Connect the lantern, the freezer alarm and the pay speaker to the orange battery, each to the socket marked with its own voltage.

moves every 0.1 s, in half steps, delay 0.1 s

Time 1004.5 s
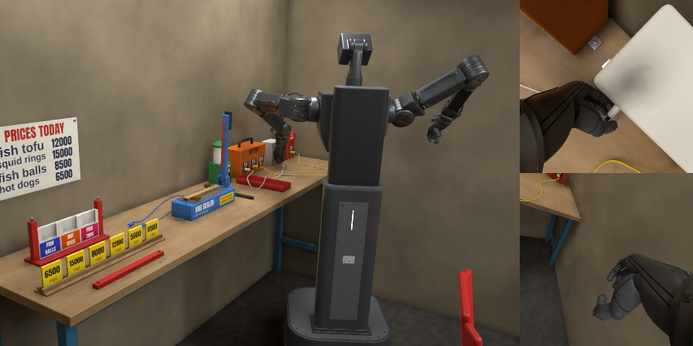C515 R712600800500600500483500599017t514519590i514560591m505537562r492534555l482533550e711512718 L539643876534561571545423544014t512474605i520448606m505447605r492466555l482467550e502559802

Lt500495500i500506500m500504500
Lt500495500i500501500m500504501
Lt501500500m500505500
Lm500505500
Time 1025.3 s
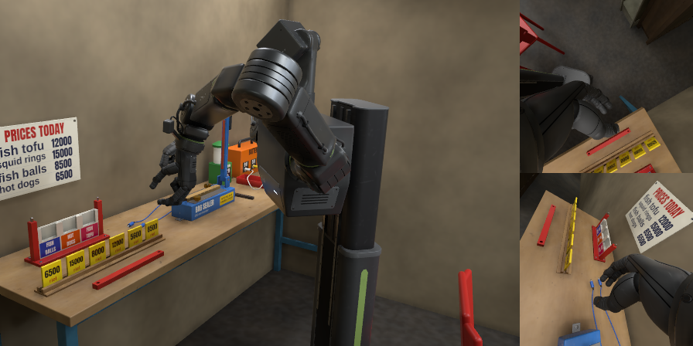C515 R432605637504600500411503454027t512520605i520559605m505559605r492534556l482533550e509518664 L451578500422561514445423533026t512480605i520441605m505442605r491466556l482467550e508512443

R386568480503506496500e398622542
R376578487500520500500e401646535
R375584502497538504500e414662524
R384588519497552506500e431664511
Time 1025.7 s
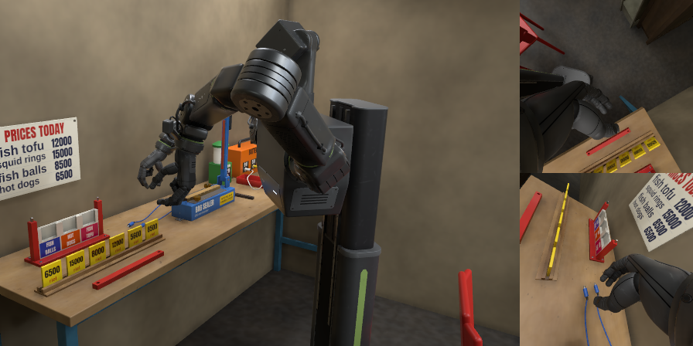C515 R414615635507600500409506458027t512520605i520559605m505559605r492534556l482533550e496534669 L450578500422561514445423533026t512480605i520441605m505442605r491466556l482467550e508512443

R400588538496562509500
R425582550496564509500
R448568552496558509500
R472550542497544508500e495576491
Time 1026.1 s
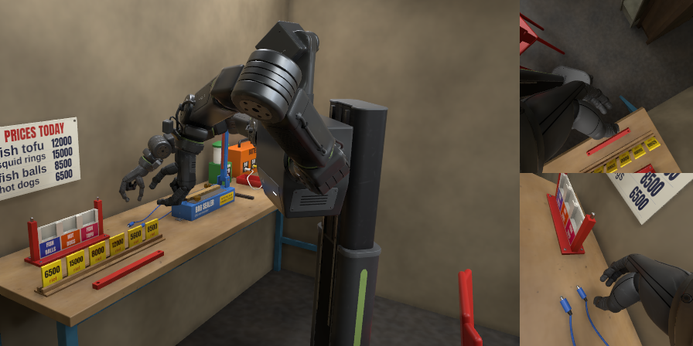C515 R397631642502600495400502494027t512520605i520559605m505559605r492534556l482533550e487564670 L450578500422561514445423533026t512480605i520441605m505442605r491466556l482467550e508512443

R488528524500526504500
hold
R501502502
hold
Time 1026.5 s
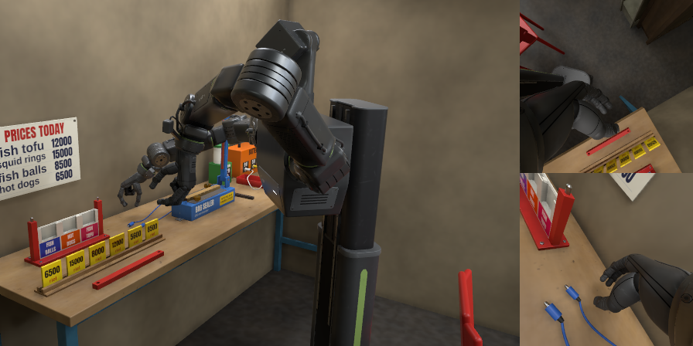C515 R395635645500600495400501506027t513520605i520559605m505559605r492534556l482533550e487570669 L450578500422561514445423533026t512480605i520441605m505442605r491466556l482467550e508512443

R502498499
hold
R503500496t500501500i500499500m500499500
R508508485
R510520472t500502500
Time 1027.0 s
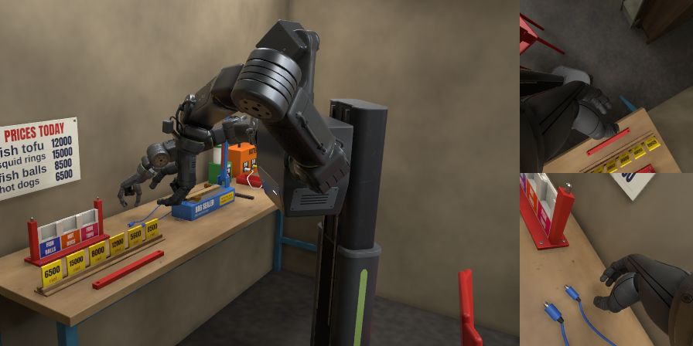C515 R395636645500600495400500506026t513520605i520558605m505558605r492534556l482533550e487570669 L450578500422561514445423533026t512480605i520441605m505442605r491466556l482467550e508512443

R515538459t500501500i500499500m500499500
R516550456499500503500t500501500
R512556467t500506499i500497500m500497499r500500499l500500499
R509554482t500501500i500499500m500499500l500501500
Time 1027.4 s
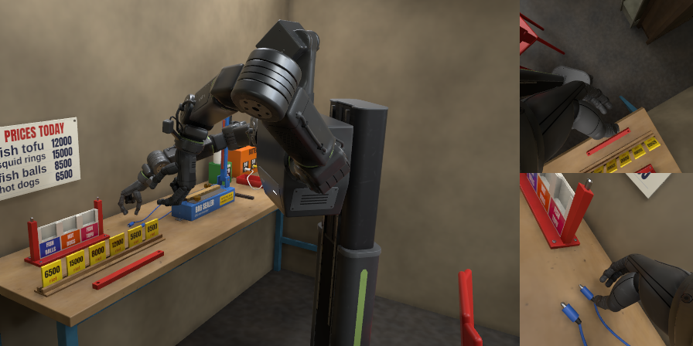C515 R397642639500600495400500506023t513521605i520557605m505557605r492534556l482533550e487575668 L450578500422561514445423533026t512480605i520441605m505442605r491466556l482467550e508512443

R503542494t501508498i499496499m500496499l500500499
R501530497t500499500i500499500m500500501l500500501
R502516499
Rm500501500r500500501
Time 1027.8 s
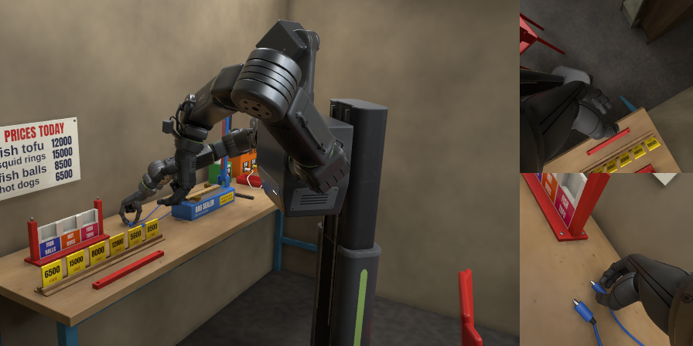C515 R397649637499600494400499506016t513526604i520555605m505555605r492534555l482533550e487582666 L450578500422561514445423533026t512480605i520441605m505442605r491466556l482467550e508512443

hold
Rt500502501i500496500m500495500
Rt500504500i500495500
R502498499t500505500i500495500m500495500
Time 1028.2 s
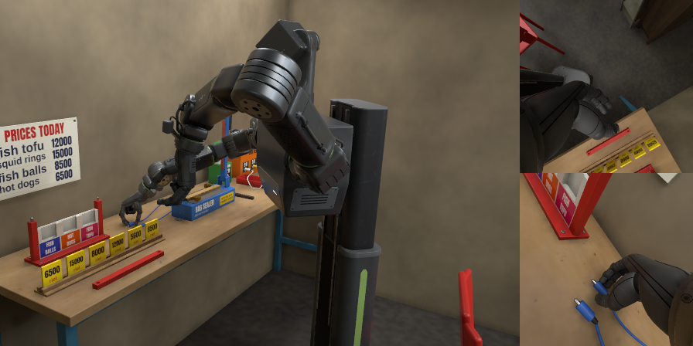C515 R397650637499600494400499506016t513524605i520553605m505553605r492534556l482533551e487582666 L450578500422561514445423533026t512480605i520441605m505442605r491466556l482467550e508512443

Rt500505500i500495500m500494500
Rt500499500i500499500m500494500
Rt500499500m500497500
Rt501509497i499495498m500497498r500500499l500500499
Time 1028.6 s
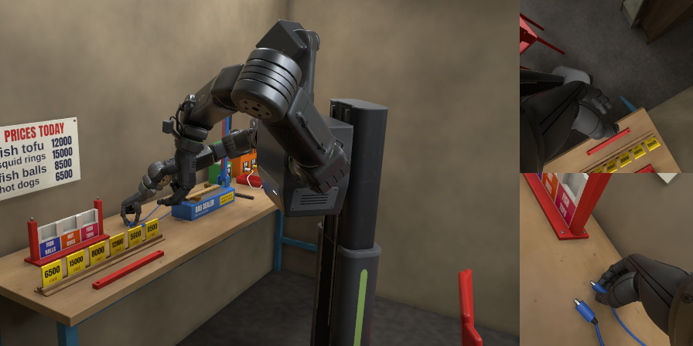C515 R397650637499600494400499506011t513526605i520550606m505548606r492534556l482533551e487582666 L450578500422561514445423533026t512480605i520441605m505442605r491466556l482467550e508512443

Rt502520493i498491497m500495496r500500497l500500498
Rt503527489i498488495m499491494l501500498
Rt502524490m499490494l501500498
Ri498488495m499489494r500500498l501501498
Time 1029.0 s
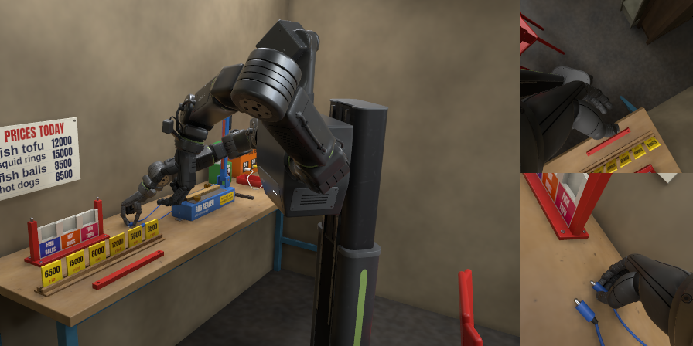C515 R397650637499600494400499506007t513529604i520549605m505548605r492534553l482533549e487583666 L450578500422561514445423533026t512480605i520441605m505442605r491466556l482467550e508512443

R502500499r500500498
Rr500500498l500500498
hold
R502502499r500500498l500500498
hold
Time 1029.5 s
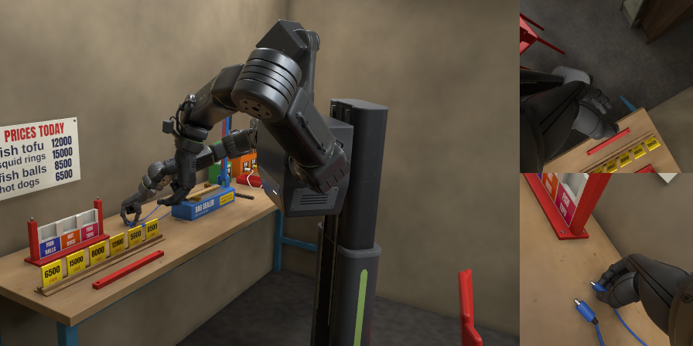C515 R397650637499600494400499506007t512529604i520549605m505548605r492534551l482533546e487583666 L451578500422561514445423533026t512480605i520441605m505442605r491466556l482467550e508512443

hold
R503476501t503522491r500501498l500501498
R503446501
R503404505500502500500
R506374508500504500500
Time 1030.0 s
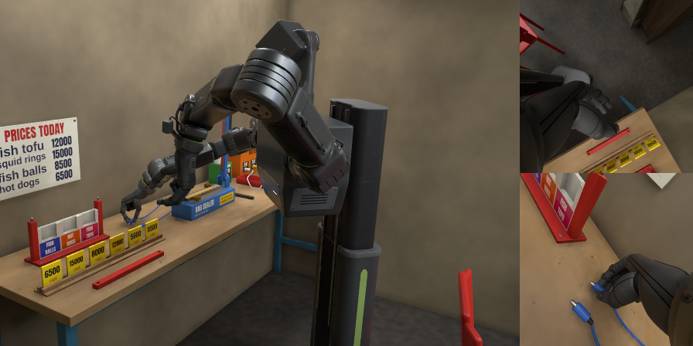C515 R397645638499600494400499506007t512529604i520549605m505548605r492534548l482534544e487580667 L450578500422561514445423533026t512480605i520441605m505442605r491466556l482467550e508512444

R509352518500506500500r499501499l500501499
R511342526500510500500
R514340536500516500500e510310493
R516340544500520500500
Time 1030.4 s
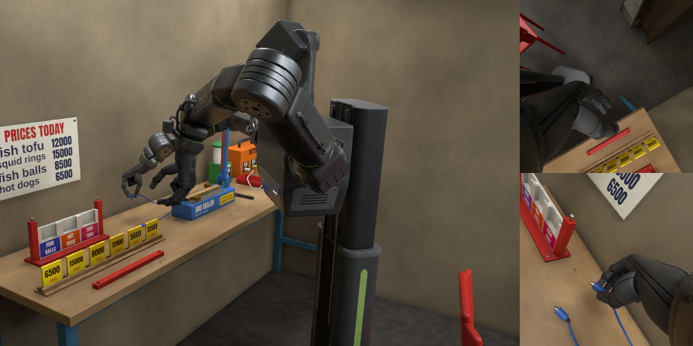C515 R398619642498600495401499511007t512529604i520548605m505548605r491535547l482535543e487549670 L450578500422561514445423533026t512480605i520441605m505442605r491466556l482467550e508512443

R521342554499526498500
R526344563499530498500
R530350572500536500500
R534354579500540500500
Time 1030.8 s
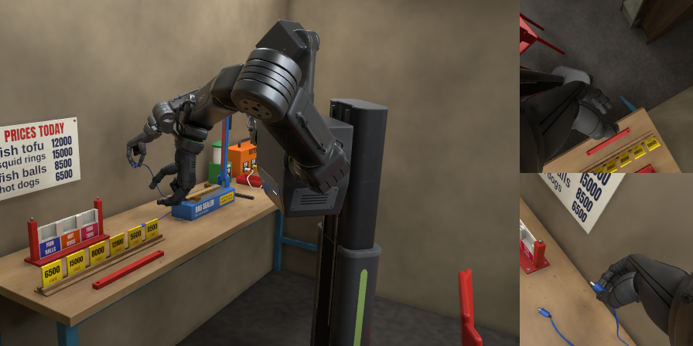C515 R401596650498600495403500525007t512529604i520548605m505548605r491535547l482536543e493531667 L450578500422561514445423533026t512480605i520441605m505442605r491466556l482467550e508512443

R541362589500546500500
R547370595500552500500
R556382604500560500500e552440471
R565394608500568500500e546442467
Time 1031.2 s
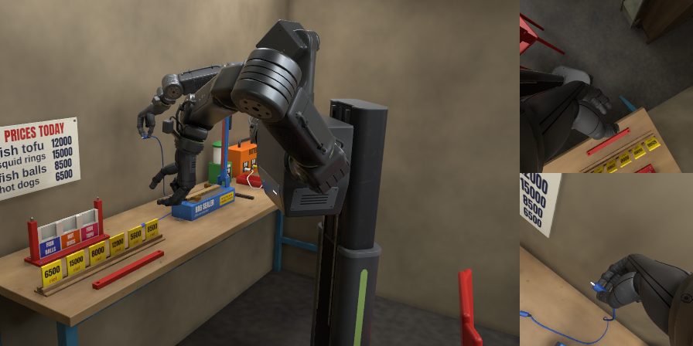C515 R408572667496600495415499553007t512529604i520548605m505548605r491535547l482536543e505517663 L450578500422561514445423533026t512480605i520441605m505442605r491466556l482467550e508512443

R571414607500572500500t504523491r500501500e538446465
R573434597500572500500
R564458580500562500500e523476484
R551476559500548500500e517496498
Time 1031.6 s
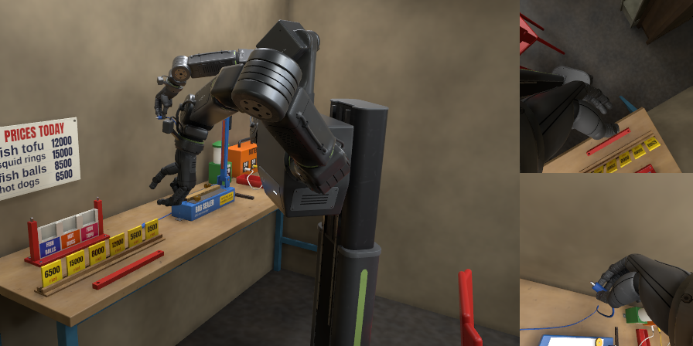C515 R419560684494600496443500582007t512529604i520549605m505548605r491536547l482536543e511509658 L451578500422561514445423533026t512480605i520441605m505442605r491466556l482467550e508512443

R532490535500530500500e510506506
R517496516
hold
hold
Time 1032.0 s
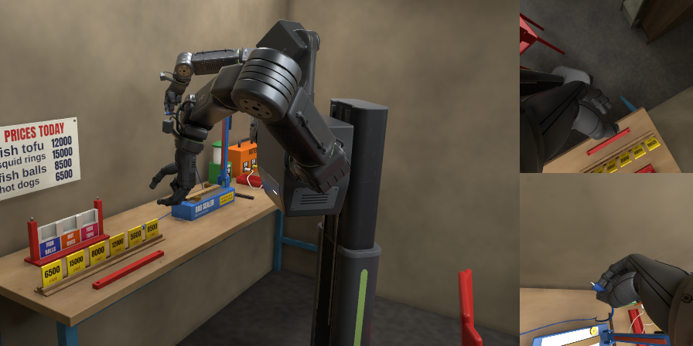C515 R423559688494600497454500589007t512529604i520549605m505548605r491536547l482536543e513510658 L450578500422561514445423533026t512480605i520441605m505442605r491466556l482467550e508512444

hold
hold
hold
hold
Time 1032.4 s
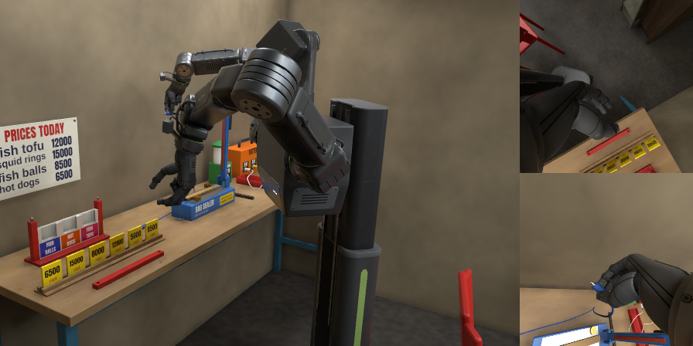C515 R423559688494600497454500589007t512529604i520549605m505548605r491536547l482536543e513510658 L450578500422561514445423533026t512480605i520441605m505442605r491466556l482467550e508512443

hold
B497497500
B490491500
B481482501
